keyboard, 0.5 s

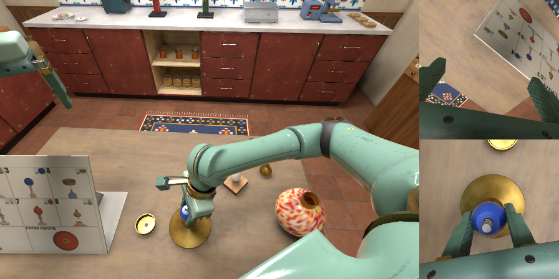R -61 512 200, -29 95 -10, -34 0 94, 41. L -333 218 275, 1 100 0, -90 1 -44, 110. Base. Camera 618, 0 73 68, 100 0 0

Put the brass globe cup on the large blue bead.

R> f1 z47
